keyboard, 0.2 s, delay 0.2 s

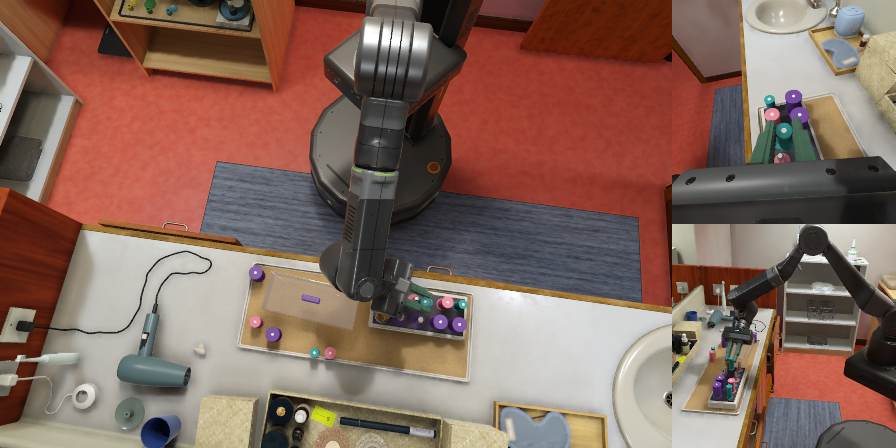R 185 929 92, 78 58 -23, -29 0 -96, 19. Camera 1073, 0 96 27, 100 0 0

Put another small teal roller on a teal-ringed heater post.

> d5 f2 w1 x4
